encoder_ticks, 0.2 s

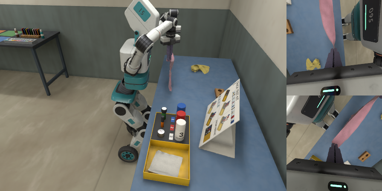R joints 156 34 -110 104 -34 96 124, 305 -130 306, 0 3 -100, 87 50 2, 2. L joints 135 33 -85 102 -44 106 -13, 311 112 306, 0 -3 -100, -100 3 0, 2. Torso joints 280. Base. Camera 331 -1447 888, -14 81 -57, 99 16 -1
3818,2434,796,3233,1663,3146,3463,2,3587,2422,1077,3207,1544,3255,1899,2,280,0,0,2048

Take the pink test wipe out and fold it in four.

3835,2438,796,3234,1679,3151,3562,3,3597,2422,1085,3207,1558,3264,1908,5,280,0,0,2048
